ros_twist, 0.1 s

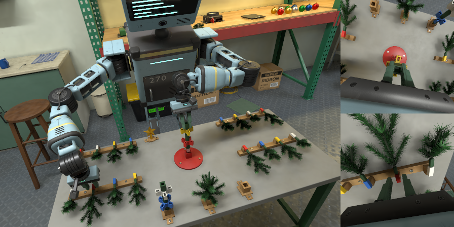R 508 -452 70, -25 0 -97, 0 -100 0, 28. L 434 7 220, 27 0 -96, 1 -100 0, 19. Base. Camera 1113 -186 769, -82 15 -56, 24 97 -9

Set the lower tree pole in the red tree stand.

right_twist: {linear: {x: 0.000, y: 0.001, z: -0.013}, angular: {x: 0.00, y: 0.00, z: 0.00}}
right_gripper: {position: 0.028}
left_twist: {linear: {x: -0.011, y: 0.002, z: -0.017}, angular: {x: 0.00, y: 0.00, z: 0.00}}
left_gripper: {position: 0.000}
cmd_vel: {linear: {x: 0.000, y: 0.000}, angular: {z: 0.00}}
